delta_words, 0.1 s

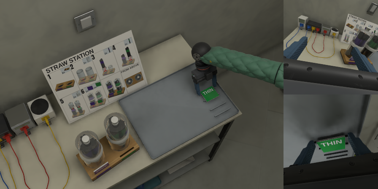R 287 1382 785, 21 90 -37, 87 0 49, 80. L -313 1162 114, -42 12 90, 90 -8 43, 110. Base. Camera 1407, -1 88 48, 100 2 0

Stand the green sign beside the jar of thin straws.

R right 0 tipaway 0 close 24 L right 0 tipaway 0 B500500500
